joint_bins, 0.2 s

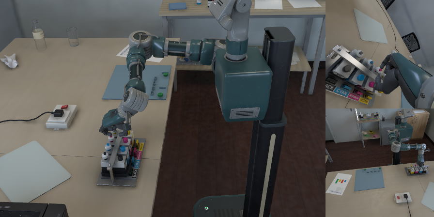R joints 96 13 -101 105 59 -99 95, 509 40 879, -4 -25 -97, 99 -15 0, 14, tips 17 26 108, 17 68 109, 6 43 74, -10 40 66, -21 39 60. Torso joints 600. Base. Camera 311 1151 1768, 1 -82 -57, -100 3 -5

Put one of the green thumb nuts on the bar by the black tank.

128 128 128 128 128 128 128 122 130 108 140 127 149 139 128 128 128 128 128 128 128 128 128 128 128 128 128
